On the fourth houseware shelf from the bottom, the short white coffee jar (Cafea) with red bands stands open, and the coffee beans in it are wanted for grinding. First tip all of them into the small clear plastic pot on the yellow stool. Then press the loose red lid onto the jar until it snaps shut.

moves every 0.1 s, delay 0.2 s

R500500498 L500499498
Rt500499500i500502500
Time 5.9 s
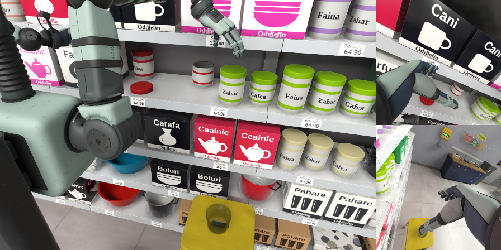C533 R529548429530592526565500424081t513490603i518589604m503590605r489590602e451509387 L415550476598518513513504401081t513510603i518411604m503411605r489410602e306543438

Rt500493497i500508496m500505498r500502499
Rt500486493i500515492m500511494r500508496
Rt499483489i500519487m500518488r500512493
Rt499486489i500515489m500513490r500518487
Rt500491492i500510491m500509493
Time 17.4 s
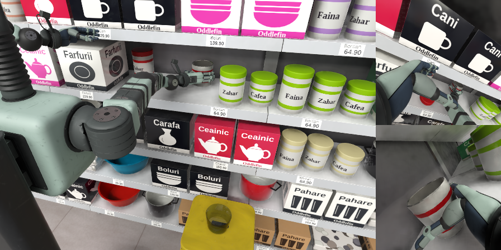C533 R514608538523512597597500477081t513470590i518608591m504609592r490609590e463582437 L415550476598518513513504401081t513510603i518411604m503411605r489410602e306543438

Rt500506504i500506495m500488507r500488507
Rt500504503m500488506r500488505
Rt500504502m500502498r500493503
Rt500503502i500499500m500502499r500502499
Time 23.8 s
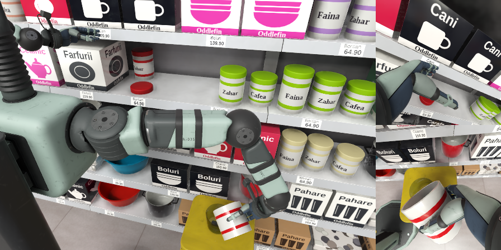C533 R541682382422563495549565559081t512491603i517595599m503593604r489593601e530577366 L416550476598518513513504401081t513510603i518411604m503411605r489410602e306543438

hold
hold
hold
hold
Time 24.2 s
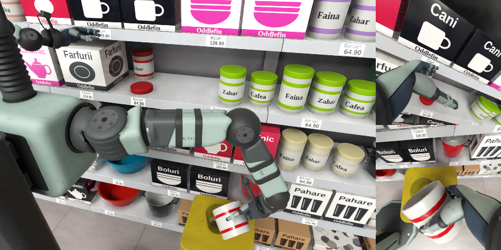C533 R540682382422563495549565559081t512491603i517595599m503593604r489593601e530577366 L416550476598518513513504401081t513510603i518411604m503411605r489410602e306543438

hold
R498498501497499498500
R498498502493497496500
R498498504489496493500
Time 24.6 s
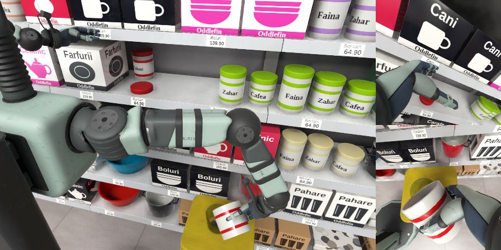C533 R540682382423563495549565558081t512491603i517595599m503593604r489593601e530577367 L416550476598518513513504401081t513510603i518411604m503411605r489410602e306543438

R497498505487495491500
R497498506485495490500
R497499506484496490500t497519502i501493503
R496500506484497491500
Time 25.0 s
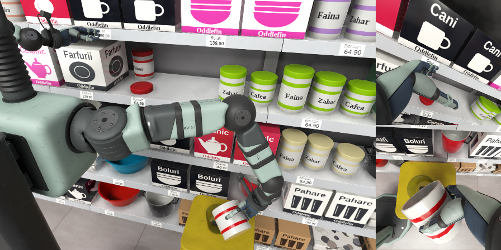C533 R540682384430569480553568551081t512491603i517595599m503593604r489593601e527571383 L416550476598518513513504401081t513510603i518411604m503411605r489410602e306543438

R494501507485498492500
R494500507486499492500
R496498507487500493500t501530503i500482506m500476500r501494502
R496496506489500494500t501533503
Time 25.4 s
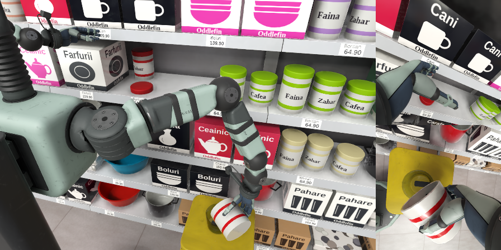C533 R539683387441571462560571537081t513491603i517595599m503593604r489593601e520569399 L416550476598518513513504401081t513510603i518411604m503411605r489410602e306543438

R496495505490500495500
R496495504491500495500
R496495505491500495500
R496495505491500496500
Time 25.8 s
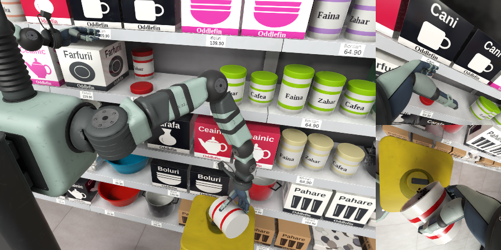C533 R538683389446569452566570527081t514490603i517594601m503592604r490593601e515569406 L416550476598518513513504401081t513510603i518411604m503411605r489410602e306543438

R496496505492500496500
R496496505492499495500
R496496505491499495500
R496496506490500495500
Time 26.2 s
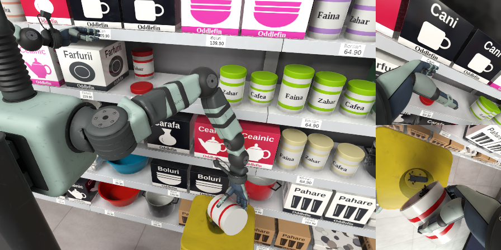C533 R536681391451566443571568517081t515489603i517594601m503592604r490592601e508569415 L416550476598518513513504401081t513510603i518411604m503411605r489410602e306543438

R496497506490500495500
R496498506490500495500
R496498507488500494500
R495498508486500493500
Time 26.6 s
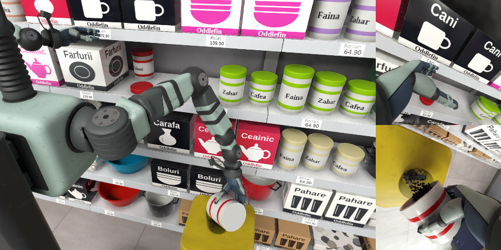C533 R535681394456560433576565508081t515489603i517594601m503592604r490592601e501573422 L416550476598518513513504401081t513510603i518411604m503411605r489410602e306543438

R494498509486500493500
R495499508488500493500
R496499507490500494500
R497499504494500497500
